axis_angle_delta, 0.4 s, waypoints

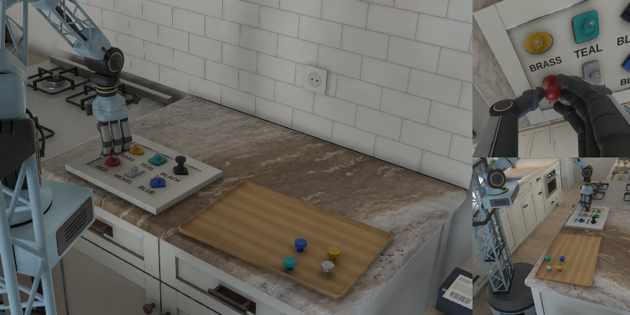R 743 136 984, 0 -1 -100, -67 -74 1, 27, tips 0 -23 176, 30 16 176, 0 27 179, -30 16 176. Camera -863 -718 1913, 85 25 -47, 29 -96 2

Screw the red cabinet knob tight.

position: 0.0 -0.2 0.0; rotation: 0.00 -0.01 -1.00 45.6; gripper: 1.2; thumb: 0.0 0.9 -0.3; index: 0.0 0.1 0.0; middle: 0.0 -1.0 -0.2; ring: 0.0 0.0 0.0
